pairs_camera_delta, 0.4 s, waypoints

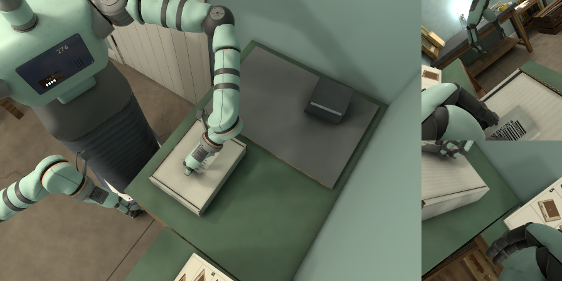R -264 181 859, 6 43 90, 90 36 -23, 47, tips 13 10 104, 18 69 105, 4 69 105. L -59 74 909, -16 35 93, 61 -70 36, 7, tips 12 -28 104, 17 -48 107, 3 -48 105. Base. Camera 925, -5 -43 -90

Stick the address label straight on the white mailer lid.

R: position x=+2 y=+0 z=+0 rotation rx=+0.0 ry=-0.1 rz=+0.1 grip=-1 thumb thumb_x=+0 thumb_y=+0 thumb_z=+0 index index_x=+0 index_y=+0 index_z=+0 middle middle_x=+0 middle_y=+0 middle_z=+0 | L: position x=+5 y=+2 z=+16 rotation rx=-6.9 ry=-4.9 rz=+3.0 grip=+62 thumb thumb_x=+1 thumb_y=+33 thumb_z=-1 index index_x=+0 index_y=-42 index_z=-10 middle middle_x=+0 middle_y=-28 middle_z=+0 | base forward=+0 left=+0 turn_left=+0.1
